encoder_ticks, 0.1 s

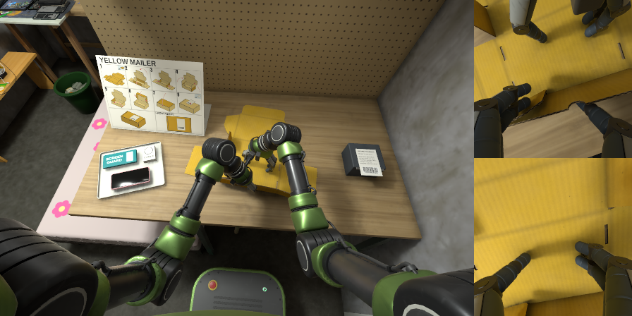R joints -13 15 84 35 -79 118, 563 -47 19, 0 -1 -100, -27 -96 1, 66, tips 0 -42 145, 12 41 147, -12 41 147. L joints -21 3 105 35 -101 82, 469 20 54, 27 -1 -96, -53 -84 -14, 66, tips 0 43 146, 12 -40 147, -12 -41 147. Torso joints 639. Base. Camera 96 5 829, 52 4 -86, 7 -100 0
1901,2217,3001,2444,1145,3389,66,0,-42,145,12,41,147,-12,41,147,1812,2081,3245,2443,896,2977,66,0,43,146,12,-40,147,-12,-41,147,639,0,0,2048

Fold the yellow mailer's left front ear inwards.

1904,2215,2983,2451,1161,3375,65,0,-41,145,12,38,147,-12,41,147,1869,2051,3260,2471,879,2789,64,0,42,146,12,-41,147,-12,-39,147,638,0,0,2048
